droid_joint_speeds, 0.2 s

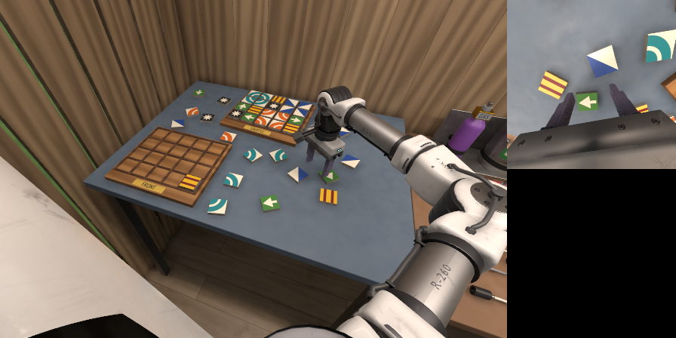R joints 24 91 -92 83 -89 88 -94, 799 179 61, 1 0 -100, 45 90 0, 64. Torso joints 631. Base. Head 34 46. Camera 237 45 604, 58 39 -72, 55 -83 0

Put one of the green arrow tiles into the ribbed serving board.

[0.07, -0.09, -0.08, -0.27, -0.05, -0.08, -0.01, 0.42, 0.000, 0.000, 0.000, 0.00, 0.00, 0.00]
